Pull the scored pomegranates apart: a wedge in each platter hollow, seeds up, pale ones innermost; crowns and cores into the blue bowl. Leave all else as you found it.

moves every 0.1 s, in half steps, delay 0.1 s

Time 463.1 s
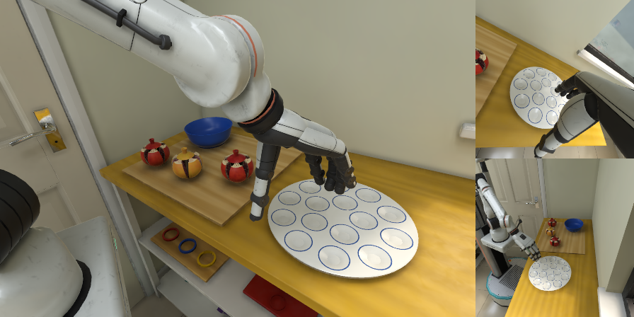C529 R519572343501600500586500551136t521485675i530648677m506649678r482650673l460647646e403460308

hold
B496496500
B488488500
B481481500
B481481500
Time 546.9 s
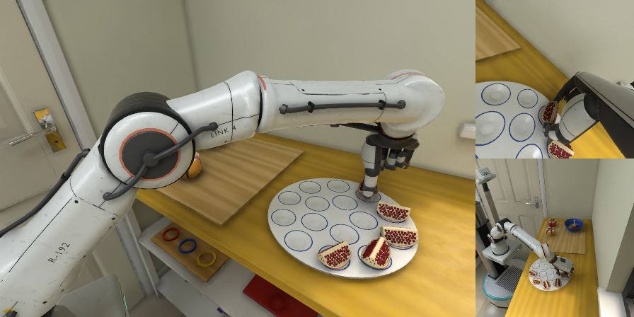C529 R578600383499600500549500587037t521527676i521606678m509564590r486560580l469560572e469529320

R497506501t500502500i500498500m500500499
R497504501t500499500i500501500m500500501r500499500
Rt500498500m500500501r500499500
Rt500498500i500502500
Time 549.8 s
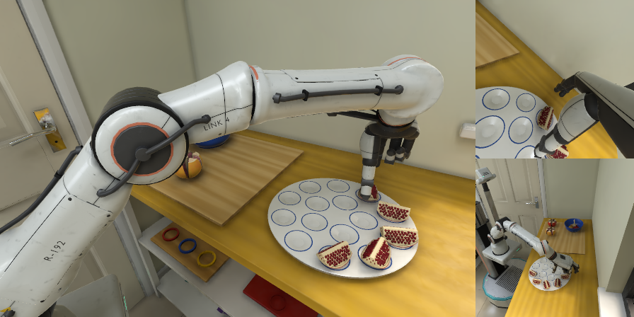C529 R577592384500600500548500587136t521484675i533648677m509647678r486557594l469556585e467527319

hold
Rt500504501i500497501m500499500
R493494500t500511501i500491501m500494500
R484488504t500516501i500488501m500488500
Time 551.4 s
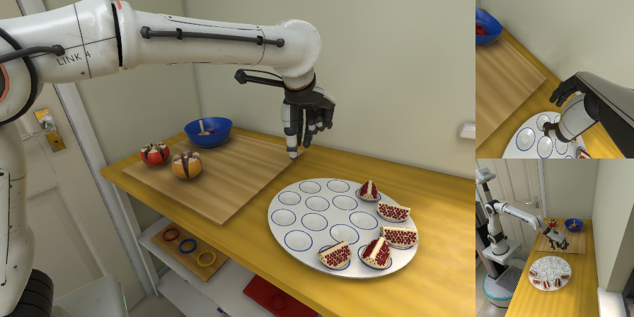C529 R528575399501600500548500588047t521532677i534599678m509600678r486557594l469556585e427502313

R400498531t500509500i500486500m500488500
R395498531t500510500i500488500m500488500
R398498530t500510500i500493499m500495500
R399498528t500510500i500496499m500495500
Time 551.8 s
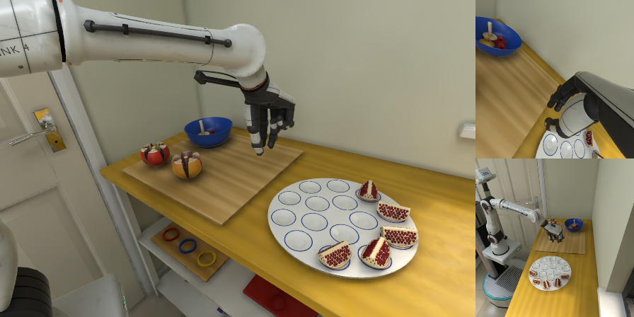C529 R506575407501600500548500588019t522544677i534583679m509585678r486557594l469556585e415499307

R398498530499498502500t500501499i500497499m500498499l501500499
R398498530t500503498i499496499m500494498r500501496l501500497
R398498530t499500500i500501500m501500500r499500500l501500500
R401498529t500504500i500501500m500499500r499500500l500500501
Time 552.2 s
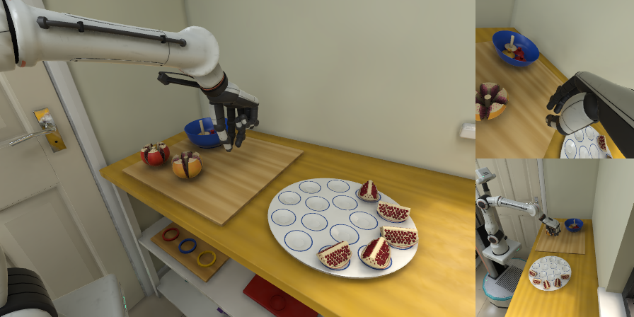C529 R483575414501600499548500588008t522550675i533578677m509580677r486558592l470556583e407499301

R401498529t500499501i500500501m500499501r500500502
R400498531t500503501i500497501m500496501
R407498526502498501500t500503500i500496500m500496500
R421500523t500505500i500494500m500495500
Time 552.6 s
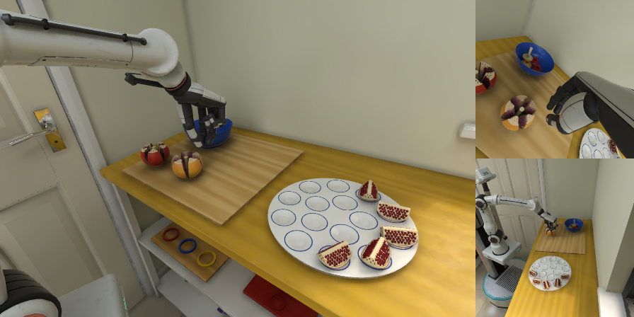C529 R461575421501600500548500588005t521552677i534578678m509578678r486557593l470556584e404498297

R440498518t500505500m500496500
R462498510t500504500
R479498504t500504500
R493500500t500503499i500498499m500498499r500500499
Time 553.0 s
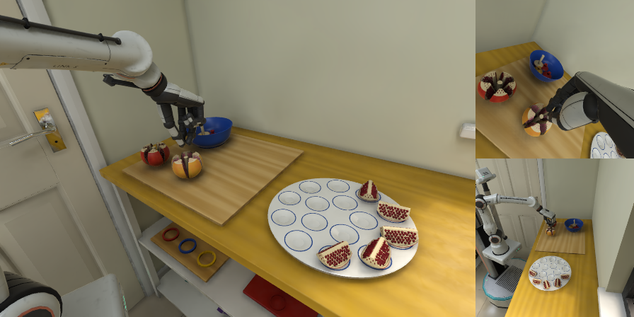C529 R450575425501600500547500588000t522557677i534573678m509574678r486557593l470556584e404499296

Rt500507497i499496498m500496498r500500496l500500496
Rl501500496
Rt500502499i500499499m500499499r500500496l501501496
Ri500499500r500500496l501501497
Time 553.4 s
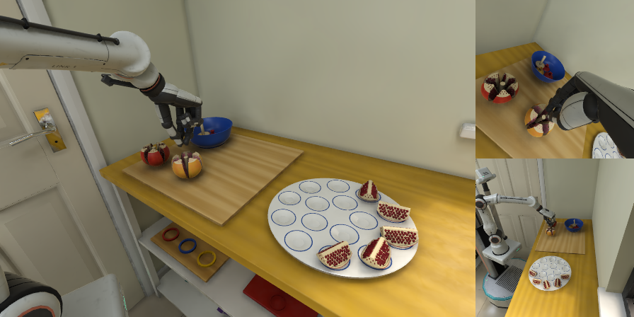C529 R449575425500600500547500588000t521559676i533572678m509572677r486557590l470556581e404499296

Rr500501497l500501497
R502498497r500501498
hold
hold
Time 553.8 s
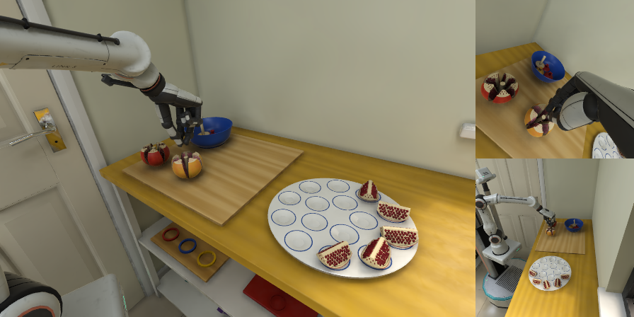C529 R450575425500600500547500588000t521558676i534573678m509573677r486558586l470557578e404499296

R501502498
R499518497500502500500
R499534497500504500500
R499540497500504500500
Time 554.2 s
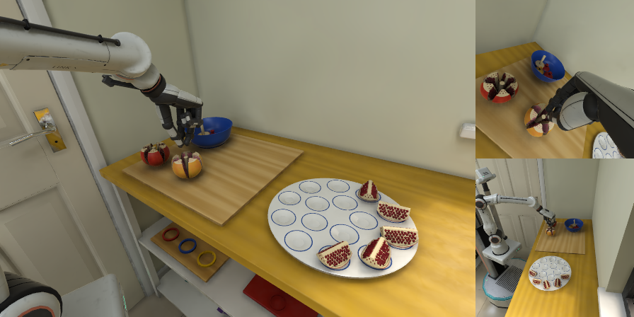C529 R449577425500600500547500588000t521558676i534573678m509573677r486558586l470557578e404498296

R499534497
R499524497
R499516497
R501508498
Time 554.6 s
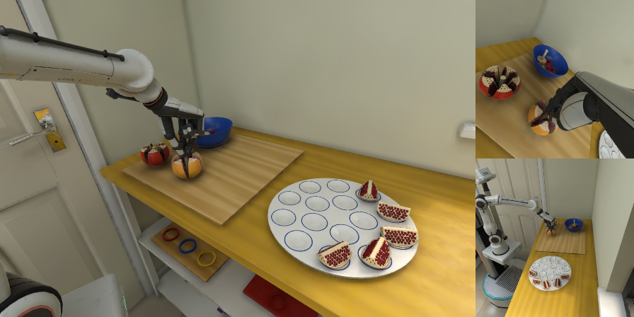C529 R449585424500600500549500587000t521558676i534573678m509573677r486558586l470557578e405498298

R501506498
Rt500499500i500502500m500502500r499500502l500499502
R499502497t500494501i501508500m500508501r500500503
R501502498t500490501i500506499m500512501r500501505l500499502
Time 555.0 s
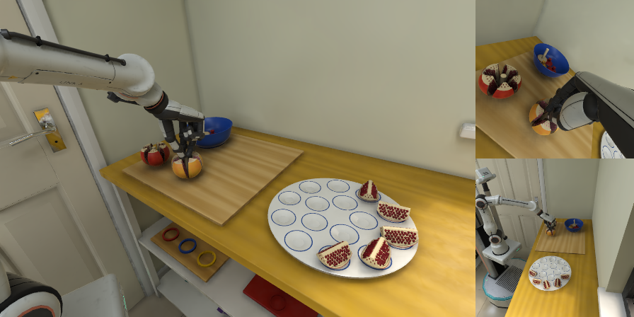C529 R449586425500600500549500587000t521557676i534574678m509574677r486558587l469557579e405498298

R501504498i500511500m500511501r500501504l500500502
R501506498t500494500m500509501r500500503l501500502
R499504497t500498500m500503500r500499502l501500502
R499504497m499500500l500500502
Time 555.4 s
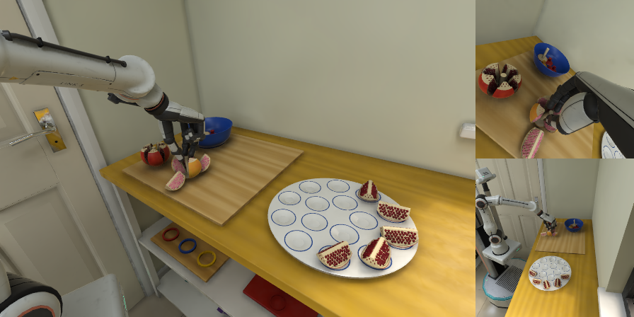C529 R449587425500600500549500587017t521548677i534585678m509587678r486558592l470556581e405498298

R501504498m500499500r500499502l500500503
R501500498m500499500
R501490498t500504500i500498500m500497500
R501478498500498500500t500505500i500495500m500495500
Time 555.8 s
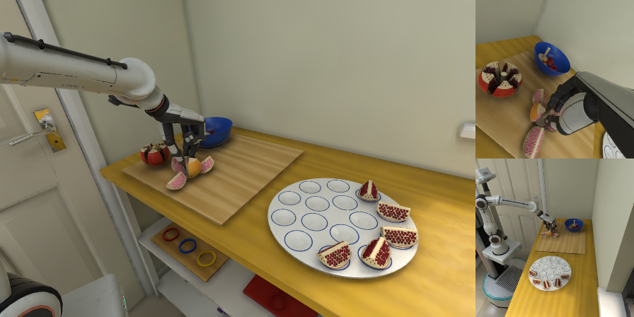C529 R449588424500600500549500587017t521547677i534586678m509586678r486557594l469556584e405498298

R501470498500494500500m500495500
R500478496500482500500t500503499i499499500m500499499r500500499
R499488497500470500500t500507498i499498499m500497499r500500496l501500497
R501494498500464500500t499500500i500499500m500499500r499500500l501499500
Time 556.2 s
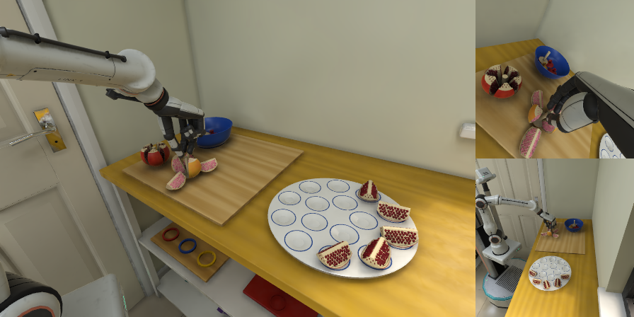C529 R449583424500600500540500592007t522553676i533582678m509581677r486557594l469556584e405498297

R503496499502462501500t500498501r500500501
R501500498501462503500r500500502l500500502
R501500498501462503500
R501498498501462503500
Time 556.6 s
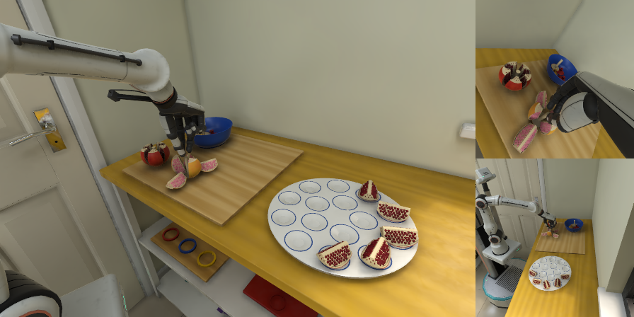C529 R449583424501600500516500599007t521553677i534581678m509580678r486557594l470555585e405498299

R502498497502462501500
R499500497500460500500
R499500497499460502500t500504500i500497500m500498500
R501500498499462502500t500506500i500495500m500495500
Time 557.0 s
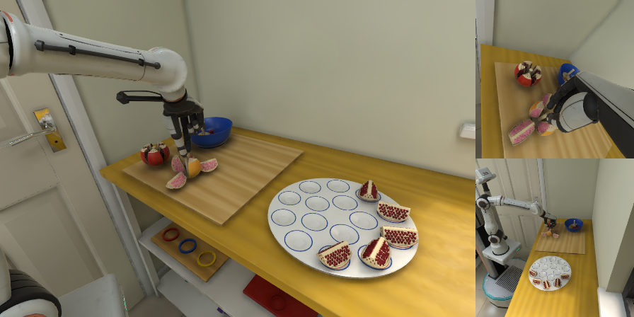C529 R449583424501600500487500599007t521552677i534581678m509580678r486557594l470556585e408499304

R502498497501462503500t500506500i500495500
R502498497501462503500t500504500i500495500m500495500
R503500499499462502500t500504499i499498500m500499500r500500499l500500499
R501500498499462502500t500508498i499496499m500497499r500500496l500500496
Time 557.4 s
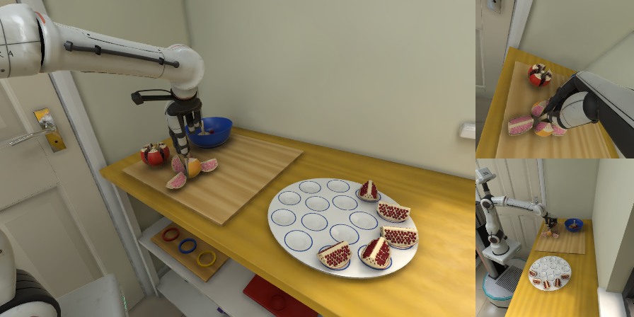C529 R450583424500600501455500589000t522559677i534575678m509575678r486557594l470556585e414500313

R501500498499464502500r500500496l501501496
R502498497500470500500t500503499i500498499m500498499r500500496l501501496
R501500498500480500500t500502499r500501497l500501497
R499508497499490502500l500500499
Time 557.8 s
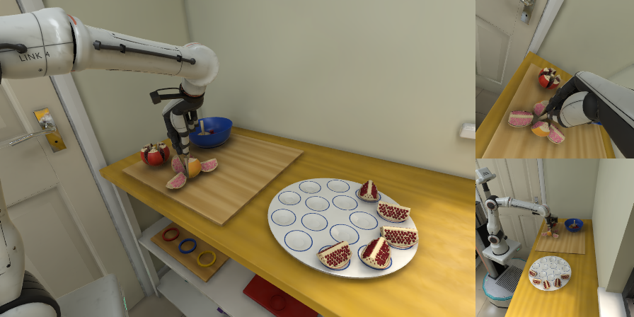C529 R450583424500600501435500576000t521560677i534574678m509574678r486557589l470557580e418502318

R499516497497496501500t500504499
R500514496
R499508497500500500500l500500499
R499502497t500500499i500501500m500501500r500500501l500500501
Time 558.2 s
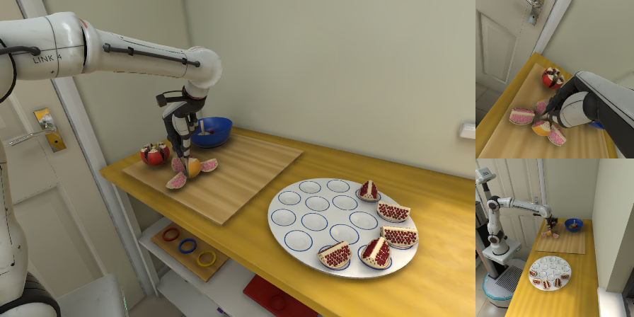C529 R450586424500600500432500574000t521560677i534574678m509574678r486558588l470557579e419502320

R499502497t500492500i500507500m500507500r500500503l500500502
Rt500488500i501511501m500511500l501498504
R501502498t500489500i500509500m500511501r500500503l501499504
R501504498i500506500m500507501r499500503
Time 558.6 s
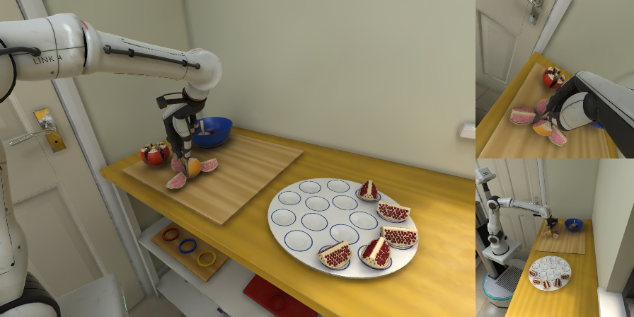C529 R450586424500600500432500574005t521554676i534580678m509580677r486558590l470556582e419502320

R499506497m500502500
R499504497i500501500l500500501
R499504497m500499500
R499508497
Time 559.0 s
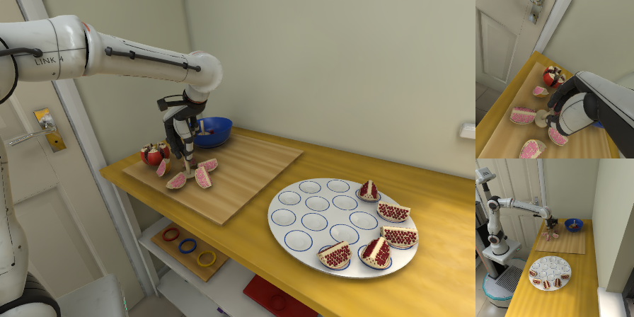C529 R450588424500600500432500574017t521548676i534586678m509586678r485558593l470555585e419502320

R499512497t500502500i500497500m500498500
R499512497t500504500i500495500m500495500
R499508497i500495500m500495500
Rt500503500i500495500m500495500
